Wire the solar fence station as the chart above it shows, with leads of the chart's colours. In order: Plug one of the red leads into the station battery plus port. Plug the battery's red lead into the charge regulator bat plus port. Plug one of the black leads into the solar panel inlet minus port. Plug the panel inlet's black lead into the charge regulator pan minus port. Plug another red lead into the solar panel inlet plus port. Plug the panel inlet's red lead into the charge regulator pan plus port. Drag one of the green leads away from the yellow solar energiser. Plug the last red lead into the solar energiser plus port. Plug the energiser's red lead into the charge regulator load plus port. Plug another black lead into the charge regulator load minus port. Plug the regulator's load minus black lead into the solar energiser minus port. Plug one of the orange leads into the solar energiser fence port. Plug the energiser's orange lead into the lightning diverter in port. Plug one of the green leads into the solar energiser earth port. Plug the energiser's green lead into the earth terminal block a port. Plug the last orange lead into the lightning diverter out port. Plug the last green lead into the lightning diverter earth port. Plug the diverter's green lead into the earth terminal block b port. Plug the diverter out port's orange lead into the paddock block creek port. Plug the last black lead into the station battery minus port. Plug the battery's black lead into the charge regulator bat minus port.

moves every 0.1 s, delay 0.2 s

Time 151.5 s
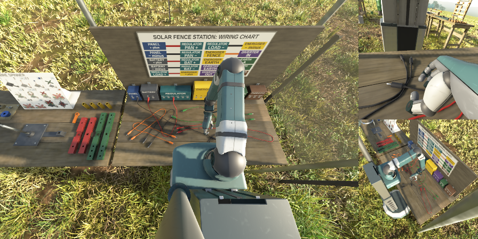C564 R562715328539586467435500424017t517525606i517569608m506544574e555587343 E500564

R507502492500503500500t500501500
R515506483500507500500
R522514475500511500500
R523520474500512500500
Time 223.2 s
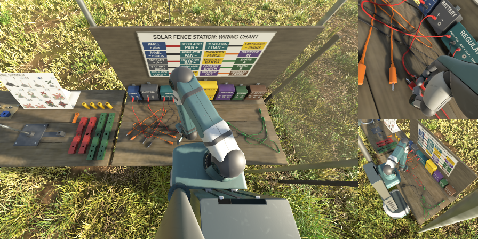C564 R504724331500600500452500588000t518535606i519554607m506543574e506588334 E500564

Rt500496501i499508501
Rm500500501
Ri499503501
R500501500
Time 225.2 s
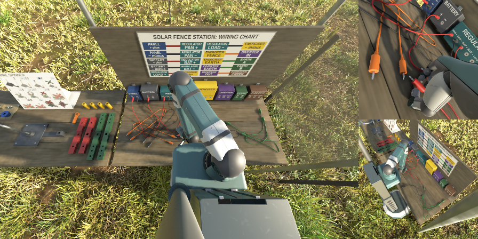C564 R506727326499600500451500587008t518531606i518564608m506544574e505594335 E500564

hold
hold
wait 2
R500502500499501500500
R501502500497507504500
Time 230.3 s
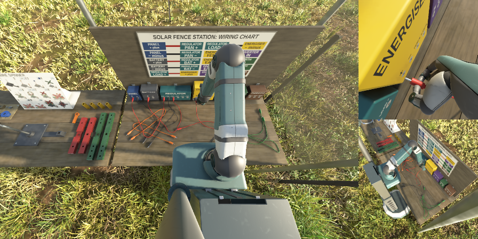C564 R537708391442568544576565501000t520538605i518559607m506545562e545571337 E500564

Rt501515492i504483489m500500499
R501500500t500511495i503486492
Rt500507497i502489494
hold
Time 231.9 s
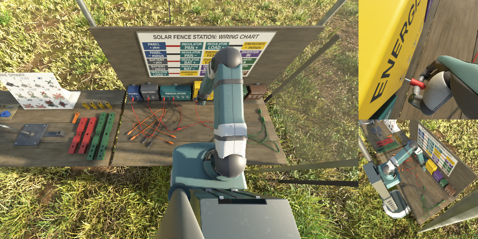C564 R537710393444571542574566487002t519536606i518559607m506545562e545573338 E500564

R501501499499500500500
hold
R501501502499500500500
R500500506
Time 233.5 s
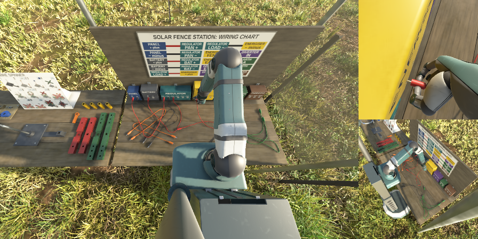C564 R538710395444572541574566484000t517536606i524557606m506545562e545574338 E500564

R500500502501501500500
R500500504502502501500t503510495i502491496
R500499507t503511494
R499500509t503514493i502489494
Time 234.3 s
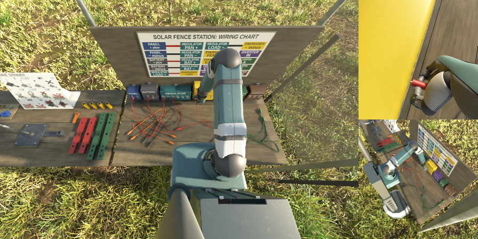C564 R537710398444571543573567484000t516537605i518558606m506545562e545574339 E500564

hold
hold
R501498502t503512494i502488494
R501498498t500501500i500498500
R501499497t500498500i500501500
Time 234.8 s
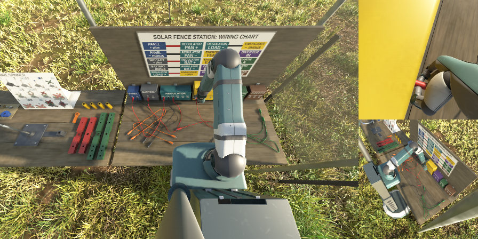C564 R537710399444571543573567485000t516537605i519558606m506546562e545575339 E500564

R501499497t500496499i500503499
R503495495500501500500t500491499i499508499m500499502
R506490492t501491500i499509500m500498506
R509481490500502500500m500498507
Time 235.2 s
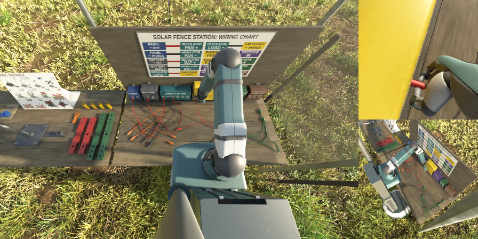C564 R538710397444571544573567485005t516533605i518561607m506545563e545574338 E500564

R509473487500500499500i500502501m500499507
R504466479501489497500m500500506
R497466468503476493500
R488479455505465490500
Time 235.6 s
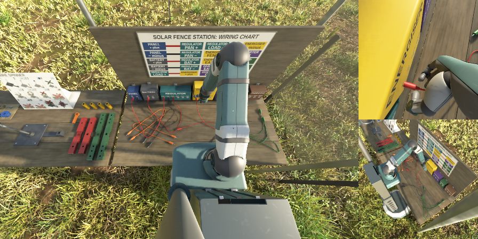C564 R541702394445571545573567484016t517525606i517569607m506543570e547567334 E500564

R481495446506459488500
R476508444506458488500
R475513445506458487500
R473518445506458487500
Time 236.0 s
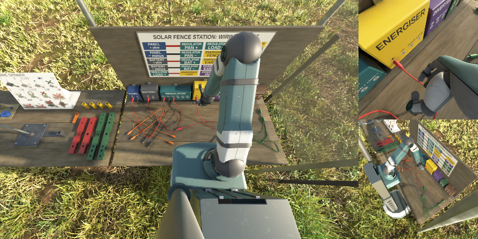C564 R536694372440577519579554530016t517525606i517568608m506543574e546555325 E500564

R472521447507457487500
R471524451507457487500
R471525456507458487500
R474523468506463489500
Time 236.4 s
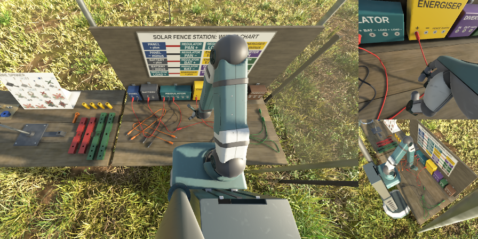C564 R525702349452588493554535576016t517525606i517568608m506543574e539558327 E500564

R479519480505472492500
R487511490503484496500
R494504497
hold
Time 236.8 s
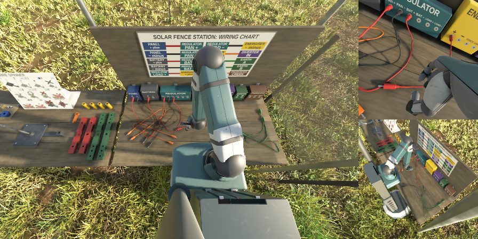C564 R517711337472594482516523596016t517525606i517568608m506543574e527568333 E500564

R499500500
R499500500500500500500
hold
R495502500502499501500
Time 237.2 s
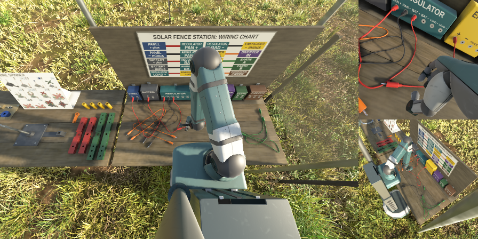C564 R516712337473595482514522596016t517525606i517568608m506543574e525570333 E500564

R485506499507497504500
R475515499512496507500
R469525499515496510500
R474529498514496510500
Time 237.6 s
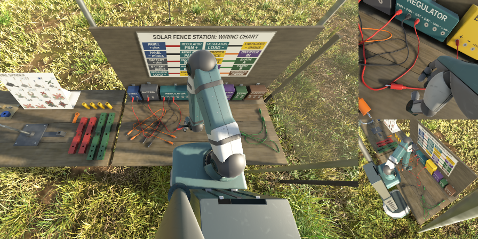C564 R512714337470595488511516598016t517525606i517568608m506543574e522573334 E500564

R485526498509498507500
R495519498505500504500
R499513499
R500508500
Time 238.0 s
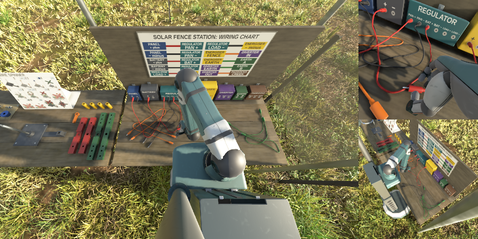C564 R503724337460592501506501600016t517525606i517568608m506543574e512594338 E500564

hold
Rm500500501
Rt500500501
hold
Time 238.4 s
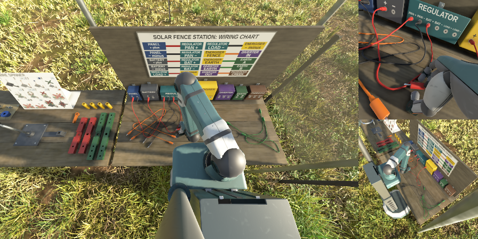C564 R503727337459591503506500600016t517525606i518568608m506543574e511600339 E500564

hold
Rt500500501
R500501500
R500503500m499501501
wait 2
Rt500499501
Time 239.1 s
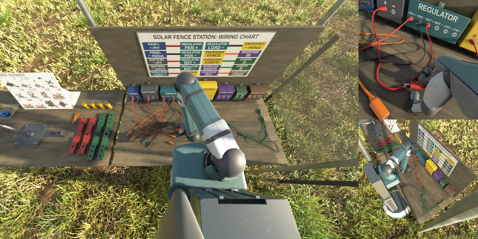C564 R503727337459591503506500600015t517526606i518568608m506543574e511600339 E500564

Ri499500500
Rt501504501i500495500
Rm501500500
Rt500504500
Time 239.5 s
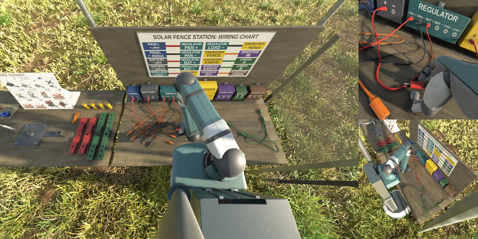C564 R503727337459591502506500600015t517526606i517568608m506544574e511599339 E500564

Ri501495500
Rt499502500i500495500
Rt499502500i500495500
Rt500503500i500501500
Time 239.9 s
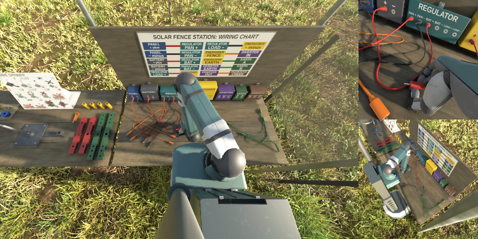C564 R503727337459591503506500600009t518529606i518563608m507544574e511600339 E500564

Rt500504500
Rt500503498i501495498
Rt500511494i502486493m500500498
Rt501519489i504479487m500500497
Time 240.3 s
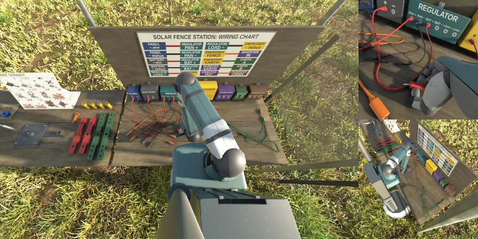C564 R503727337459591503506500600006t518532606i518562607m507544574e511600339 E500564

Rt502520489i504481488m500500497
R500500500t502522488i504481489m500500497
R500496500m500500497
R500487501499501501500m500500497
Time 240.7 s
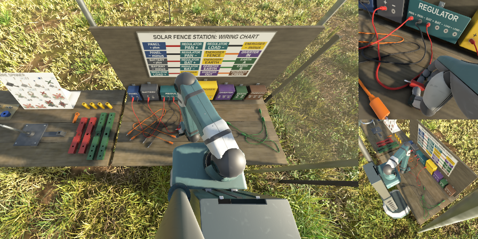C564 R503727337459591503506500600001t518534605i519556605m507544571e511600339 E500564

R501469505496507504500t502518490i504483490m500500497
R502453511492515508500t501514492i503486492m500500497
R504448522487524513500t501510494i502490494m500500497
R506454533483533516500t501511494i502489494m500500497
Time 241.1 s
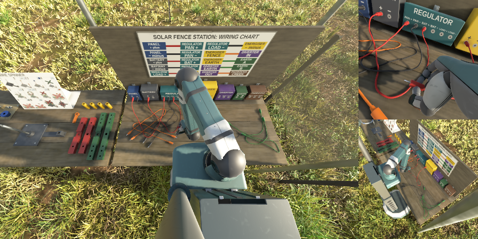C564 R503719338456590502513504599001t518535606i519557607m507544567e512593338 E500564

R509466544481538518500t501514492i503486492
R510478552482541518500t501516490i503484490m500501498
R510490557483542518500t502518489i504482488
R510499560483543517500t502520487i504481486
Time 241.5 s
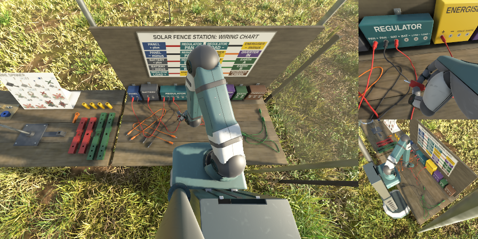C564 R505701353438578508552534578001t518534606i519557607m507544563e522566330 E500564

R510510562483542516500t502521487i504480486
R510519560485540514500
R508524550488532511500
R506523536492523507500
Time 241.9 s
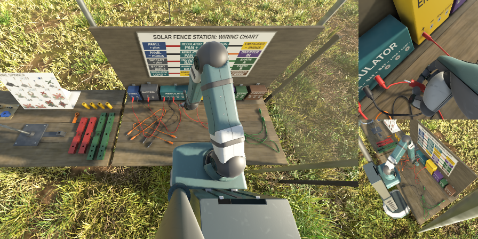C564 R508702379431566531573563527001t518535605i519557607m507545562e528564330 E500564

R504515519496512504500
hold
Rt502520488i504481488
R501499500500500500500t501516491i503485491m500501499
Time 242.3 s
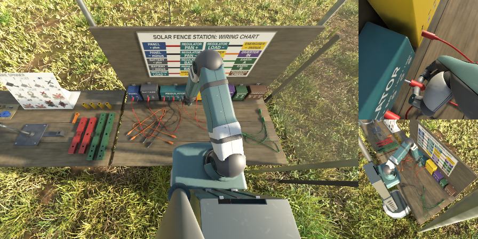C564 R510709392436563544570571500001t518535605i519557607m507545562e528574336 E500564

R501500500t501512493i502488493m500501498
Rt501509495i502491495m500500499
hold
Ri498490494m500500501
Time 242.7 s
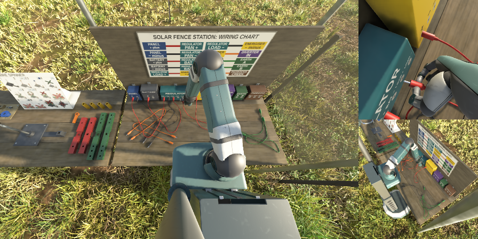C564 R510709392436564544570571499002t518535606i522557608m507546561e529574336 E500564

hold
hold
R499500501495503500500
R498501501490507500500
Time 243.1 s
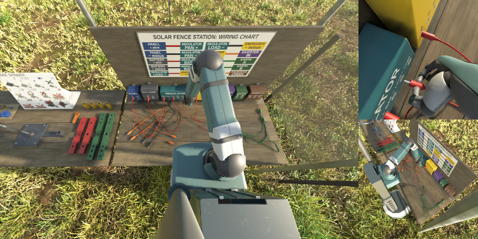C564 R510709392436563544571571500002t518535606i520557608m507546562e529574336 E500564

R498501502488509500500
R498501501489508499500
R499501500493505499500
R500501500497502500500
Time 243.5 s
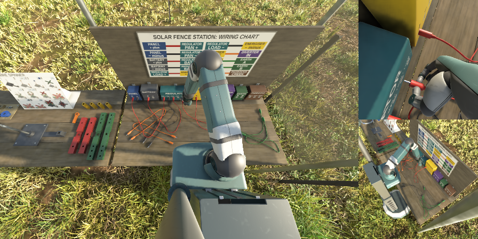C564 R509710393440569541570570484002t518535606i520557608m507546562e528574336 E500564

R500500500
hold
hold
hold
R500502499500499500500
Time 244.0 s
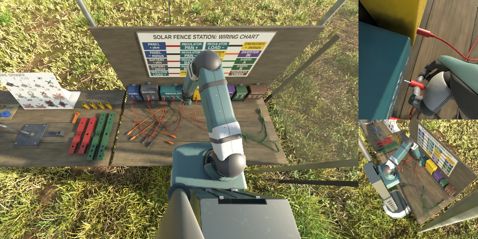C564 R509710393442571540569569478002t518535606i520557608m507546562e528575336 E500564

R500503500501498500500
R500502503
R501500506501500500500
R502498507
R502496506500501500500t502509495m500499501
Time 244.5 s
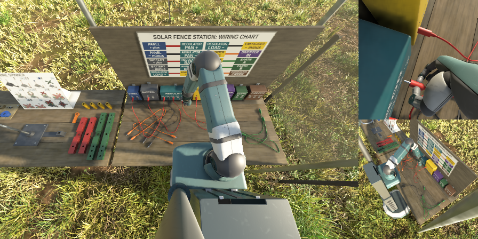C564 R509711393441571539570569480002t518535606i520557608m507546562e528575337 E500564

R502497504
Rt503510495i501489494
Rt503513493i502487492
Rt503515491i502485490
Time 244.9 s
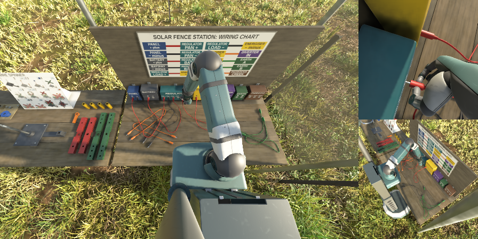C564 R510710395442571540570569480002t518534606i520557608m507545562e528575337 E500564

Rt503518489i504483489
R500500501t504521487i505481487
R500499503501502501500t504522486i504480486
R499499505502503501500
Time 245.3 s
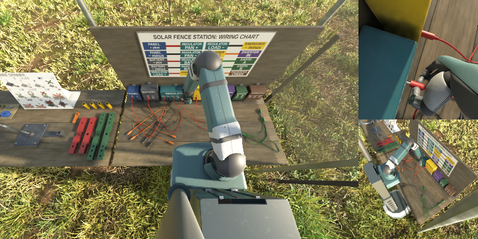C564 R510710395442571540570569480002t518534606i519557607m507545563e529575337 E500564

R499499508
R499499510
R498499512
R498499512501501501500
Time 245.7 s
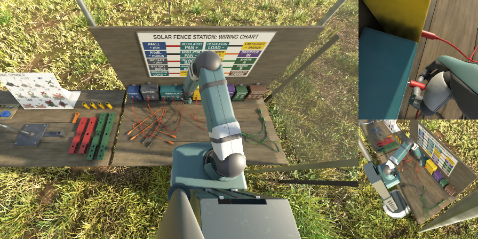C564 R510710397442570542568570479001t517535606i519557607m507545563e528576338 E500564

R498499511504503502500
R498499509505504503500
R498499508504503502500t504520487
hold
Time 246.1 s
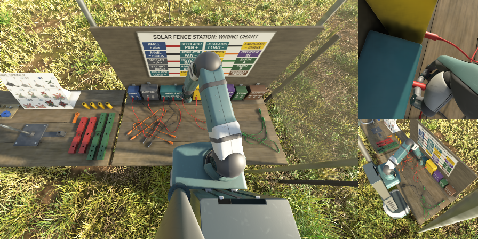C564 R510710399442569544568570479000t516535605i519557607m507545563e528577338 E500564

hold
hold
R499499502t505516492i503484490
R500500498t502505497i501494497
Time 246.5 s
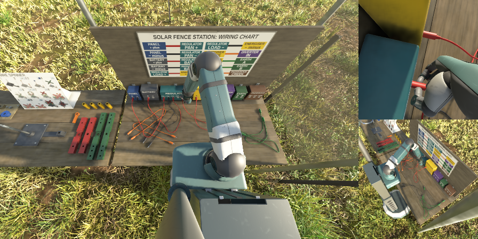C564 R510710399443566548566572479000t515536605i519557607m507545563e528576338 E500564

R500500498t500499500i500501500
R501499498500500500500t499497500i500502500
R503496495t499495500i500504499
R506491491500501500500t499489499i498512499m500499505
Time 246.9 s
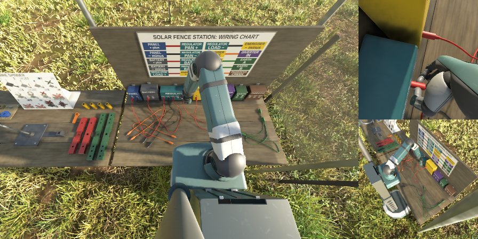C564 R510710398442566549566573480003t515534606i519559608m507545563e528576337 E500564

R509480489500502500500t501489501i498514500m500499506
R510470487499499499500t502493501i499508501m500500506
R510460485497485495500t502498501i500501501m499500506
R510456483494469490500m499500505
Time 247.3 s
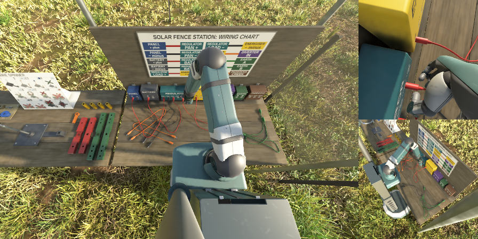C564 R512705395443566550565573479018t515524605i517570607m507544567e530571335 E500564

R510462479492458489500m500500504
R511472474491454489500
R512480469490452491500
R512485467489452493500
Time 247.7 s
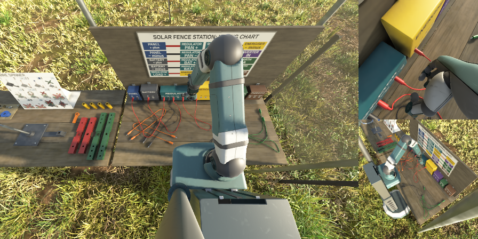C564 R516689387438575522577564501020t517522606i517571608m506544573e534557326 E500564

R513491465489452495500
R513495465489452498500
R513497464489451500500
R513499464489451502500
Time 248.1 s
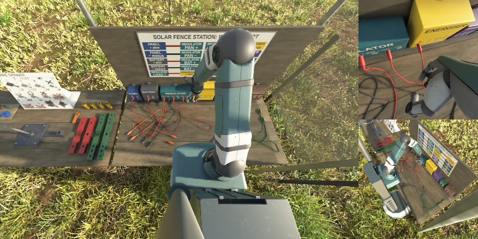C564 R522683369452580464564560548020t517522606i517571608m506544574e538551321 E500564

R514502464489452504500
R513504464488452505500i499500500
R513505464488452507500
R512507464488453509500
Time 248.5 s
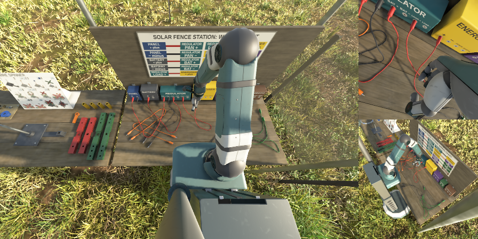C564 R528682354482572433526569568020t517522606i517571608m506544574e539550320 E500564

R512508464488453510500
R512509463488454512500
R512511464488454514500
R512512464487455515500
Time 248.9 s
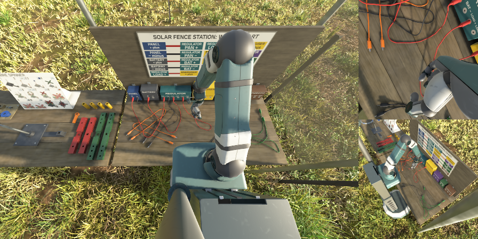C564 R536685337530559425467580550020t517522606i517571608m506544574e539552322 E500564

R512513464487455516500
R512514464487456518500
R513516464486457519500
R512517465486459520500
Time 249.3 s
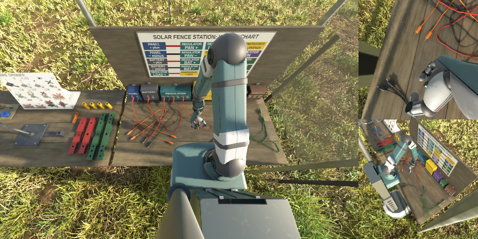C564 R542690322561558445431573501020t517522606i517571608m506544574e536556325 E500564

R510515472488467517500
R508512479491475514500
R507511482492479513500
R506511483492480513500
